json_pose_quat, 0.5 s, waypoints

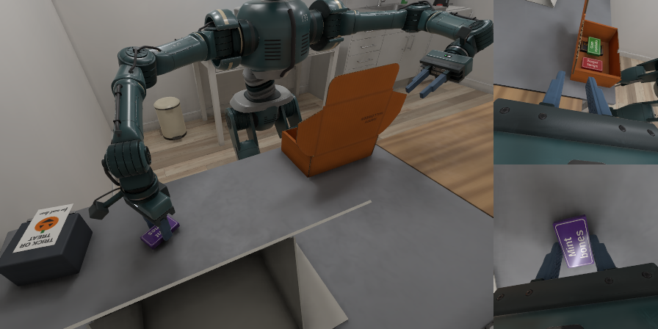R 489 -564 23, -1 0 -100, -87 -49 1, 44. L 490 203 197, -1 -82 -57, -100 2 -1, 34. Base. Camera 903 -503 489, -72 30 -63, 42 91 -5
{"right": {"position": [0.489, -0.564, 0.023], "rotation": [0.004, 0.862, -0.507, -0.003], "gripper": 0.044}, "left": {"position": [0.490, 0.203, 0.197], "rotation": [0.328, 0.619, -0.633, 0.330], "gripper": 0.034}, "base": [0.000, 0.000, 0.000]}

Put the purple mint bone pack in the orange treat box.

{"right": {"position": [0.468, -0.519, 0.115], "rotation": [0.003, 0.898, -0.440, 0.000], "gripper": 0.038}, "left": {"rotation": [0.327, 0.620, -0.633, 0.329]}}
